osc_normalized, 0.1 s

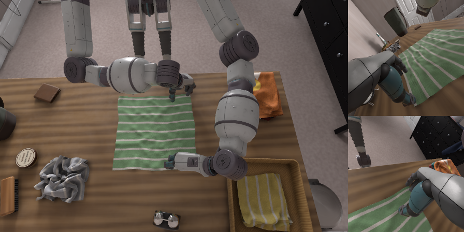R 512 203 828, 16 -17 -97, -64 73 -23, 70, tips 21 17 154, 29 113 154, 5 101 155. L 844 218 824, -3 -19 -98, 7 98 -19, 79, tips 23 -1 153, 30 -100 155, 6 -101 154. Base. Camera 989 234 1641, -41 -6 -91, -2 100 -6

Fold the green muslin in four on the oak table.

[-0.002, -0.052, 0.010, 0.029, 0.011, -0.077, -0.37, 0.000, -0.016, 0.000, 0.000, 0.000, 0.000, 0.000, 0.016, 0.000, -0.001, -0.053, 0.016, 0.019, -0.005, 0.011, -0.42, 0.000, -0.007, 0.003, 0.000, -0.010, 0.000, 0.000, -0.011, 0.000, 0.000, 0.000, 0.000]
